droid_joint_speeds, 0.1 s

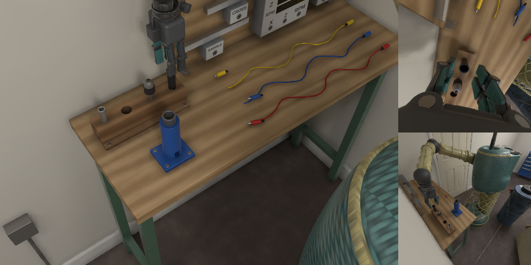R joints 108 6 77 84 109 82 -32, 726 206 157, 0 -1 -100, -96 -30 0, 46. Torso joints 591. Camera -87 403 920, 58 -20 -79, -32 -95 0

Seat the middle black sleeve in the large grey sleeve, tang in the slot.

[-0.06, -0.01, -0.05, 0.03, -0.05, -0.07, 0.03, 0.59, 0.000]
